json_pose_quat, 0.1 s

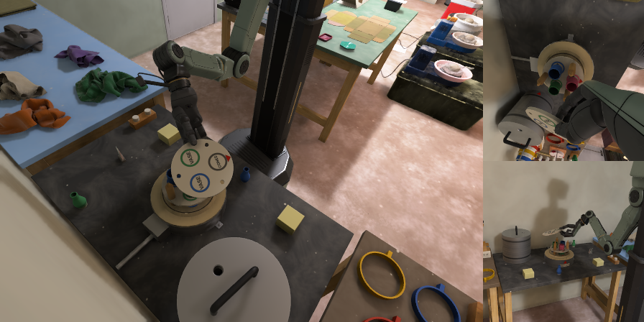R 628 298 295, 29 95 -7, -12 -3 -99, 2, tips 20 42 149, 30 64 149, 9 64 149, -13 52 67. Base. Camera 872 719 816, -46 -43 -78, -75 66 8
{"arm": {"position": [0.628, 0.298, 0.295], "rotation": [0.680, -0.715, 0.147, -0.065], "gripper": 0.002, "thumb": [0.020, 0.042, 0.149], "index": [0.030, 0.064, 0.149], "middle": [0.009, 0.064, 0.149], "ring": [-0.013, 0.052, 0.067]}, "base": [0.000, 0.000, 0.000]}

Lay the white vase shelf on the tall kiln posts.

{"arm": {"position": [0.627, 0.299, 0.296], "rotation": [0.683, -0.713, 0.146, -0.066], "gripper": 0.000, "thumb": [0.022, 0.070, 0.137], "index": [0.029, 0.056, 0.147], "middle": [0.008, 0.057, 0.146]}, "base": [0.018, -0.001, -0.081]}
